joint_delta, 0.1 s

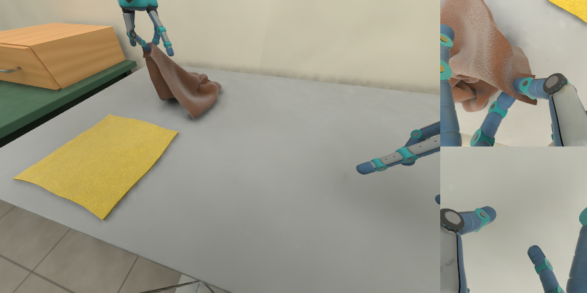R joints 51 55 -61 121 69 -90 60, 365 -226 95, 0 0 -100, 98 21 0, 51, tips 0 -32 123, 93 0 111, 0 32 123, -93 0 111. L joints 56 41 -29 71 58 -109 6, 557 342 176, -1 1 -100, -95 31 2, 0, tips 0 9 120, 76 0 122, 0 -5 118, -76 0 122. Torso joints 475. Base. Head 17 46. Camera 154 24 289, 67 21 -72, 29 -96 0

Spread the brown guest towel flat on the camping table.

R491496508499495495496499t500500500i503500497m500500500r497500497 L497497503499496500499499t500484488i500500500m500523481r500500500 T507 B500500500 E499500
